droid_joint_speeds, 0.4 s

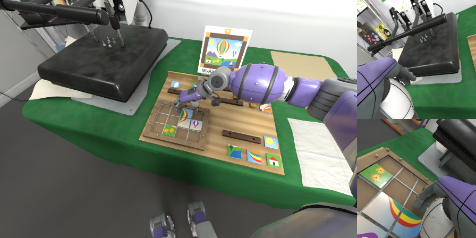R joints 81 55 -75 99 83 -44 -26, 495 -157 37, 0 0 -100, 47 88 0, 60, tips 14 8 125, 24 82 125, 6 82 126, -10 42 59. L joints 108 66 -28 138 92 -115 62, 357 239 408, 0 0 -100, -100 0 0, 96, tips 15 12 123, 21 -106 124, 4 -106 125, -13 -107 122. Torso joints 419. Base. Head -16 57. Camera 158 -19 519, 53 -15 -84, -28 -96 0

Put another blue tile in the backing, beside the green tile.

[-0.08, 0.29, 0.06, 0.32, -0.53, 0.10, 0.93, 0.34, 0.000, 0.002, 0.000, 0.000, 0.000, 0.000, 0.000, 0.000, 0.000, 0.000, -0.001, 0.012, 0.00, 0.00, 0.00, 0.00, 0.00, 0.00, 0.00, 0.00, 0.000, 0.000, 0.000, 0.000, 0.000, 0.000, 0.000, 0.000, 0.000, 0.000, 0.000, 0.000, 0.000, 0.000, 0.000, 0.000, 0.00, 0.00]
